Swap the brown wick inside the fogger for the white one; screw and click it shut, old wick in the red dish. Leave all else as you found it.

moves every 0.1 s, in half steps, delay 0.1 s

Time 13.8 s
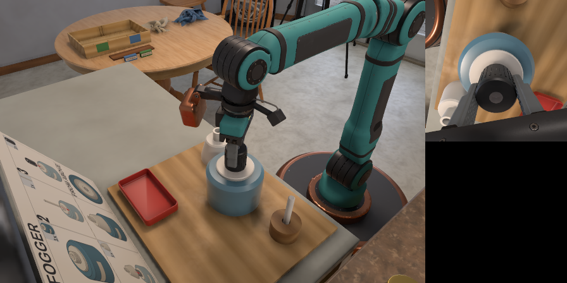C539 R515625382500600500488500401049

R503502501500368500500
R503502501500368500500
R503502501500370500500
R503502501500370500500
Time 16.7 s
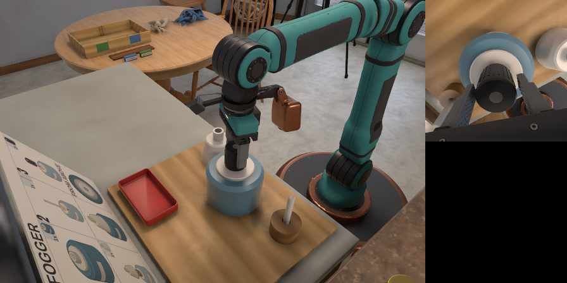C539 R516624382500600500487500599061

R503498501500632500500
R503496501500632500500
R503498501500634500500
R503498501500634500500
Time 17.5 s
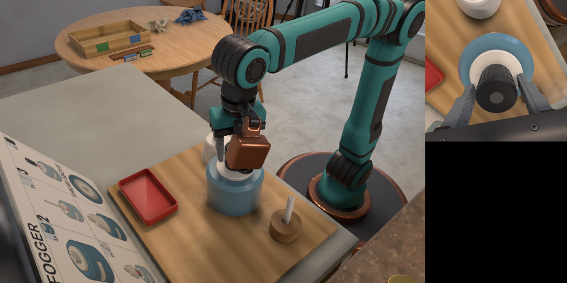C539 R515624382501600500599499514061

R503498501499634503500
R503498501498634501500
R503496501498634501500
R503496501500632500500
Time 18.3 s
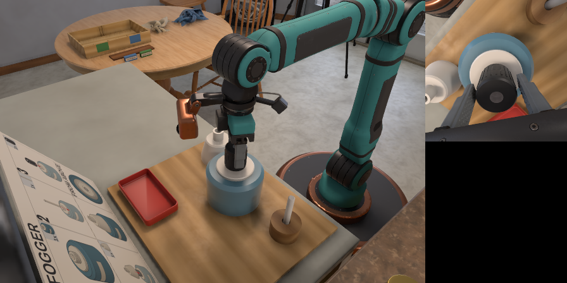C539 R515624382501600499494499400061

R503496501501634502500
R503496501500634500500
R503498501500626500500
R503498501500586500500
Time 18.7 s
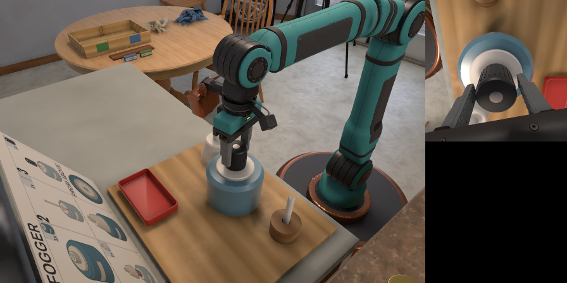C539 R515624382500600499429499430061

R502498499502542499500
hold
R503498501500500500460
R503498501500498500460
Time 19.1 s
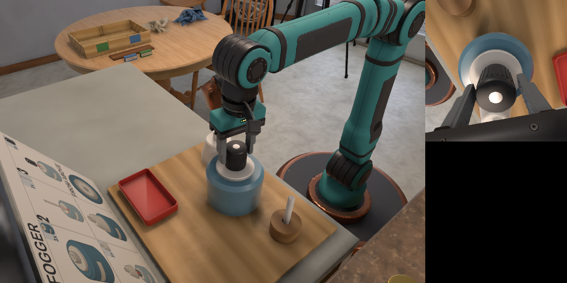C539 R515624382500600500412500453058

R503498501500500500460
R503496501500500500490
R503496501500492500490
R503496501500452500490
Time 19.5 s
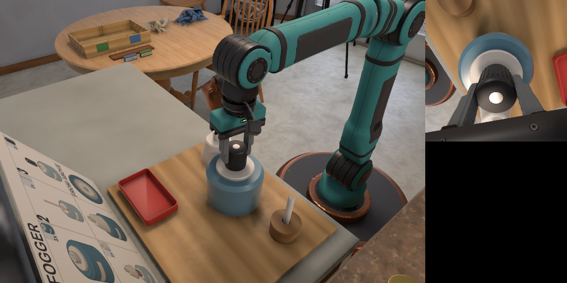C539 R516624382500600500412500452049

R503496501500408500500
R503496501500378500500
R503496501500370500500
R503496501500368500500
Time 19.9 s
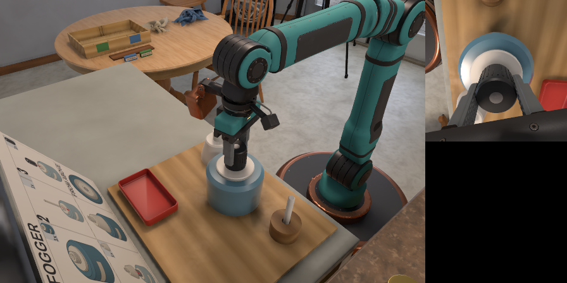C539 R516624382500600500460500409049

R503496501500366500500
R503496501500366500500
R503496501500368500500
R503496501500368500500
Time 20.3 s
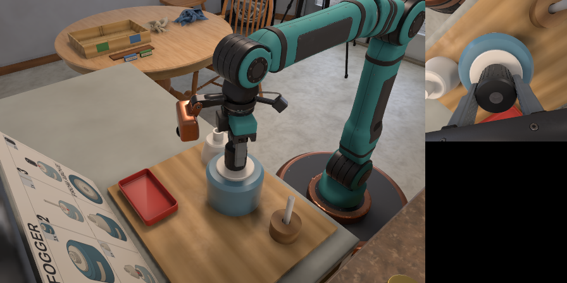C539 R516624382500600500541500409049

R503496501500368500500
R503496501500366500500
R503496501500366500500
R503496501500366500500
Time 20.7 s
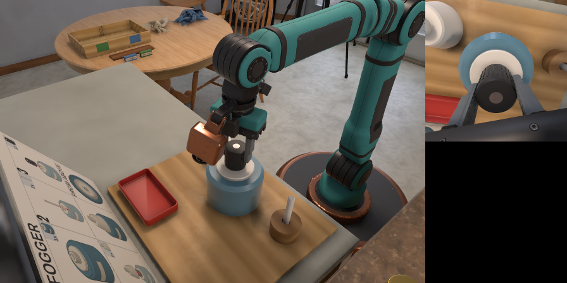C539 R516624382500600500591500459049

R503496501500368500500
R503496501500368500500
R503496501500368500500
R503496501500366500500
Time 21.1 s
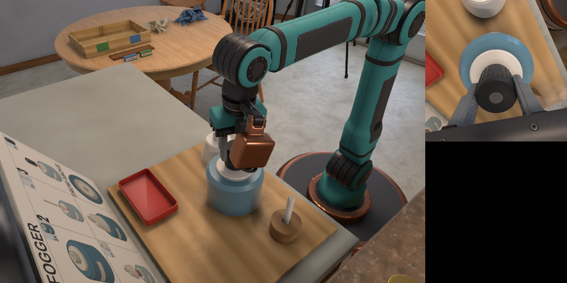C539 R515624382500600500592500540049

R503496501500366500500
R503496501500366500500
R503496501500368500500
R503496501500368500500
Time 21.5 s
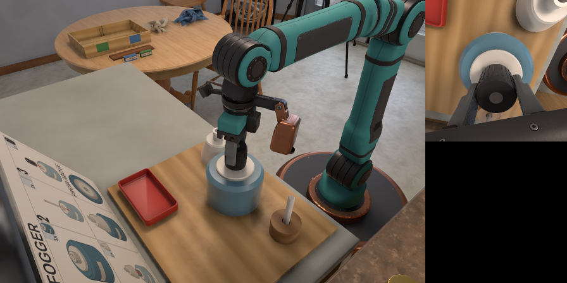C539 R515624382500600500532500595049

R503496501500374500500
R503496501500412500500
hold
R503496501500490500500
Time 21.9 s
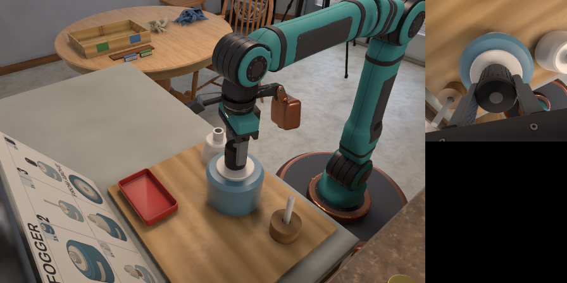C539 R515624382500600500464500593049

hold
hold
R503496501500500500512
hold
hold
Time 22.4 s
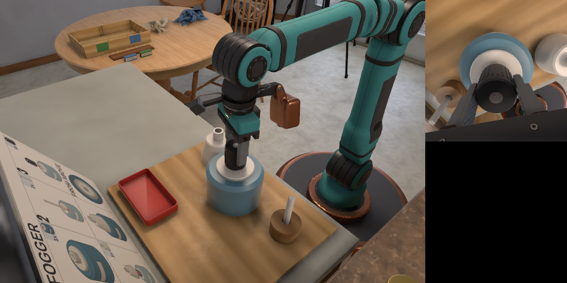C539 R515624382500600500463500593061

hold
R503498501500508500500
R503498501500546500500
R503498501500590500500
R503498501500622500500
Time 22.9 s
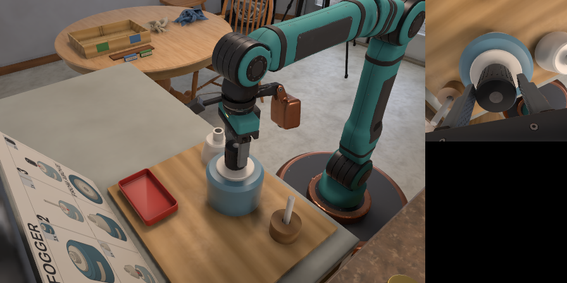C539 R516623382500600500471500596061

R503498501500632500500
R503498501500634500500
R503498501498634501500
R503498501498634501500
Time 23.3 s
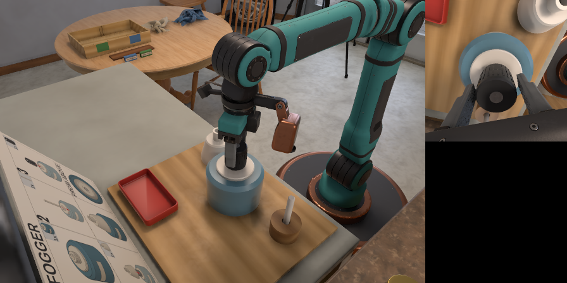C539 R516624382501600500547499588061

R503496501500632500500
R503496501500632500500
R503498501501632502500
R503498501501634502500
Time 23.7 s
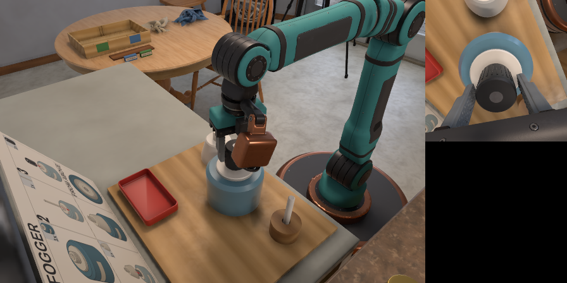C539 R515624382501600500597499524061

R503498501500634500500
R503498501500632500500
R503498501500632500500
R503496501501632502500
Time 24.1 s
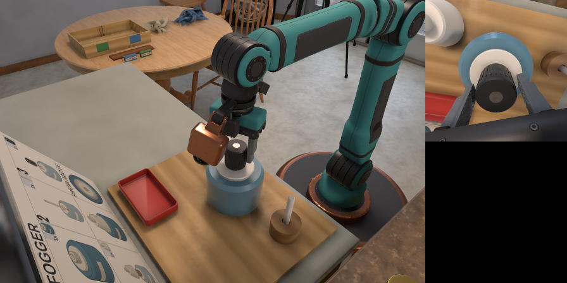C539 R515624382501600500583499444061

R503496501501634502500
R503496501501634502500
R503498501500632500500
R503498501500632500500
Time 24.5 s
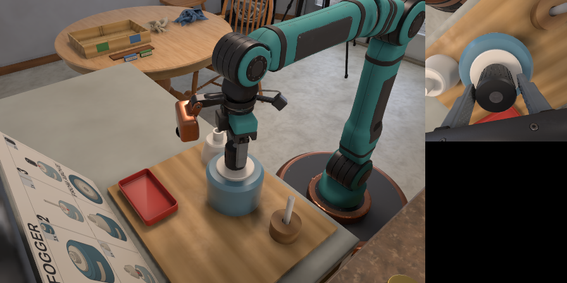C539 R516623382500600500514500401061

R503498501500632500500
R503498501500634500500
R503498501500626500500
R503498501502586499500
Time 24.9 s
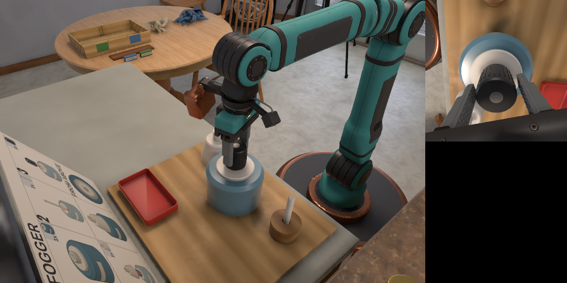C539 R516624382500600499436500423061

R503496501502542499500
hold
R500498500500500500460
R501498502500498500460
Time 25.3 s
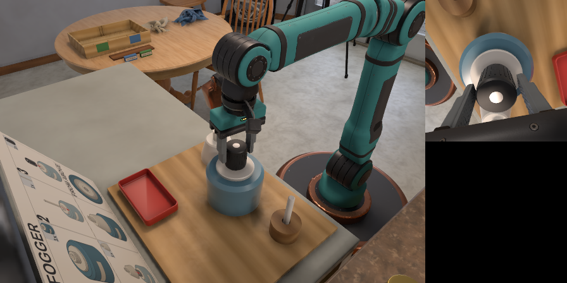C539 R516624382500600500412500453061

R503498501500500500460
R503498501500500500490
R503498501500492500490
R503498501500452500490
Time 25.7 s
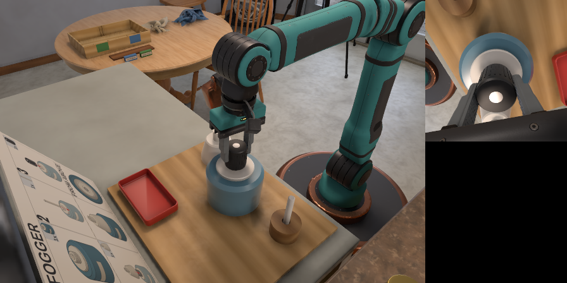C539 R516623382500600500412500452049

R503498501500408500500
R503498501500378500500
R503498501498370501500
R503498501498368501500
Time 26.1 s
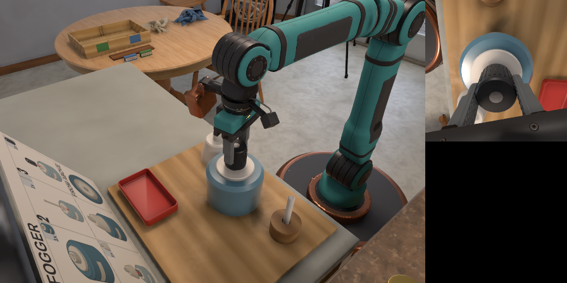C539 R516623382500600500450500413049

R503498501498366501500
R503498501498366501500
R503498501498368501500
R503498501500368500500
